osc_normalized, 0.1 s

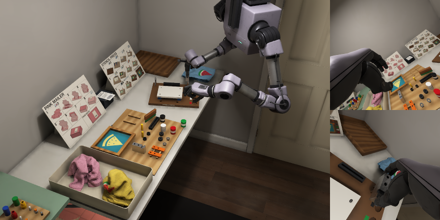R 148 -456 156, 1 0 -100, -42 -91 -1, 74, tips 15 3 125, 25 91 125, 5 91 125, -12 43 56, -28 40 51. L 433 180 411, 34 -41 -84, -54 65 -54, 40, tips 15 -19 124, 23 -74 126, 5 -74 125, -11 -40 66, -27 -38 59. Base. Camera 1138 1569 1450, -30 -75 -59, -93 37 1

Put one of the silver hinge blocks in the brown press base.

[-0.007, -0.007, -0.004, 0.000, 0.000, 0.000, -0.23, 0.000, 0.000, 0.000, 0.000, 0.000, 0.000, 0.000, 0.000, 0.000, 0.000, 0.000, 0.000, 0.000, 0.000, 0.000, 0.000, 0.000, 0.000, 0.000, 0.000, 0.000, 0.17, 0.000, 0.000, 0.000, 0.000, 0.000, 0.000, 0.000, 0.000, 0.000, 0.000, 0.000, 0.000, 0.000, 0.000, 0.000, 0.000, 0.000, 0.000]
